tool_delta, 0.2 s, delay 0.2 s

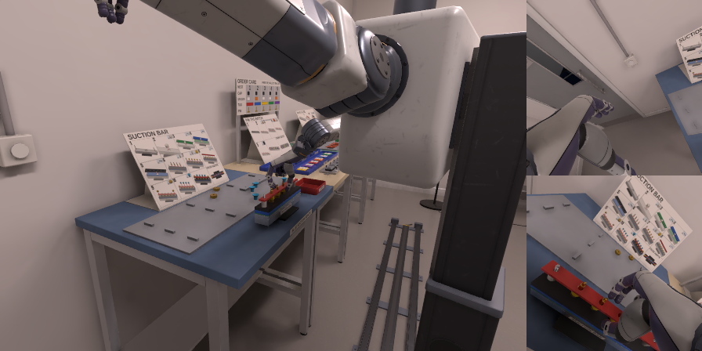R 62 312 935, -2 100 4, -89 -4 46, 35, tips 15 22 124, 24 71 125, 7 72 125, -10 40 66, -21 39 59. L -185 -120 509, 0 100 0, 98 0 -20, 96, tips 15 12 123, 21 -106 124, 4 -106 125, -13 -107 122, -28 -104 102. Base. Camera 1257, 0 28 96, 100 -1 0

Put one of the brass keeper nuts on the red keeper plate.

R501536465501500496506t500497500i500503500m500503500r500500500l501500500
